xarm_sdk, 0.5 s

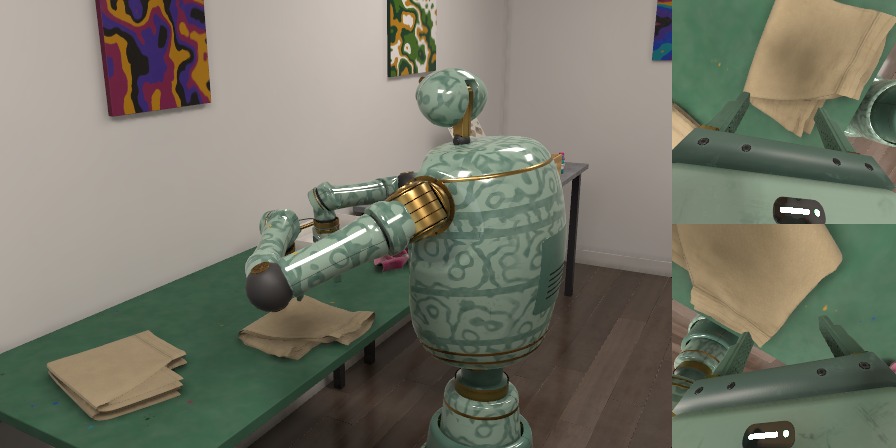R 466 -67 133, -1 -6 -100, 81 -58 2, 92. L 469 148 156, 28 -35 -89, -95 -20 -23, 91. Base. Camera -504 1403 764, 52 -81 -27, -84 -53 -3
right.set_servo_cartesian([465.5, -67.4, 133.1, 178.6, 3.3, 54.2])
right.set_gripper_position(714)
left.set_servo_cartesian([468.7, 148.3, 155.8, -165.8, -22.7, -83.8])
left.set_gripper_position(701)
base.move(0.0, 0.0, 0.0)

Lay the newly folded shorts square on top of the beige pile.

right.set_servo_cartesian([493.1, -60.4, 119.7, 178.8, 5.1, 70.2])
right.set_gripper_position(737)
left.set_servo_cartesian([495.6, 142.1, 131.9, -171.9, -16.1, -86.6])
left.set_gripper_position(732)
base.move(0.1, 0.0, 0.0)
